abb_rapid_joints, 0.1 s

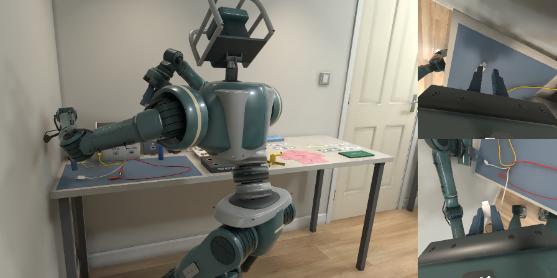R joints 90 12 -57 108 -94 92 -89, 371 84 320, 18 51 -84, 12 -86 -50, 16. L joints 66 31 -52 60 63 -100 92, 587 283 58, -2 -5 -100, 95 -32 0, 21. Torso joints 328. Base. Camera -529 733 460, 64 -73 -24, -75 -67 3
T_ROB_R: MoveAbsJ [90.3,11.9,-56.7,108.2,-93.6,91.8,-89.1], vmax, fine, tool0;
T_ROB_R: g_MoveTo 15.8;
T_ROB_L: MoveAbsJ [66.1,31.2,-52.1,60.5,62.6,-100.1,91.8], vmax, fine, tool0;
T_ROB_L: g_MoveTo 21.3;
Set_torso [327.5];
Set_base [0.0,0.0,0.0];

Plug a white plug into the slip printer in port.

T_ROB_R: MoveAbsJ [90.3,11.9,-56.7,108.2,-93.6,91.8,-89.2], vmax, fine, tool0;
T_ROB_R: g_MoveTo 0.0;
T_ROB_L: MoveAbsJ [66.1,31.3,-52.1,60.5,62.6,-100.1,91.8], vmax, fine, tool0;
